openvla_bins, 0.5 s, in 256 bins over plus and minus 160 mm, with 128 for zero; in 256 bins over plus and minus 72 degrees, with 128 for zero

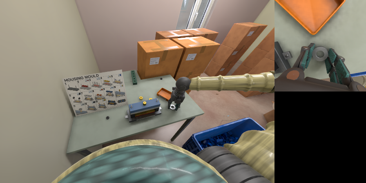R 283 116 727, 0 70 72, 97 17 -17, 45. Base. Head -13 46. Camera 624, 0 -69 -72

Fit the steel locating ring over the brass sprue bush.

126 124 124 128 129 129 80 128 128 128 128 128
